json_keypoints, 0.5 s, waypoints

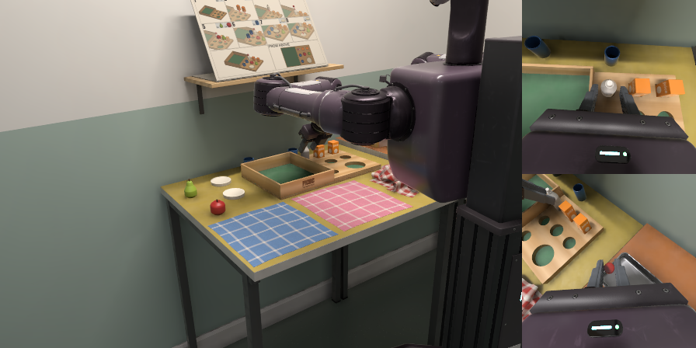R 698 -198 116, 31 57 -76, 87 -49 0, 19. L 660 98 71, 63 10 -77, 17 -99 1, 40. Base. Camera -700 697 539, 89 -28 -35, -31 -95 -6
{"right": {"points": [660.8, -265.9, 207.2, 681.4, -188.6, 115.7, 715.3, -207.6, 115.6]}, "left": {"points": [584.2, 85.6, 163.2, 665.4, 68.8, 71.5, 655.4, 127.4, 71.1]}, "base": [0.0, 0.0, 0.000]}

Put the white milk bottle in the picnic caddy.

{"right": {"points": [660.0, -265.0, 208.0, 684.7, -189.8, 116.5, 710.6, -204.4, 116.4]}, "left": {"points": [541.1, 132.1, 196.9, 618.2, 94.0, 105.5, 619.0, 167.5, 105.1]}, "base": [0.6, -0.5, 0.000]}
